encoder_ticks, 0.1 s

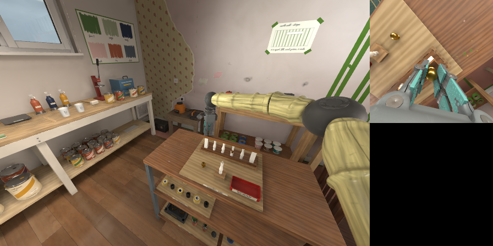R joints 112 7 65 69 -61 -79 -57, 865 109 954, 0 0 -100, 93 36 0, 23. Torso joints 531. Camera 137 29 1407, 83 28 -47, 32 -95 0
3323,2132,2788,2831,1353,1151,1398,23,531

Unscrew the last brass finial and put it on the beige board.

3304,2140,2822,2831,1322,1130,1107,18,531
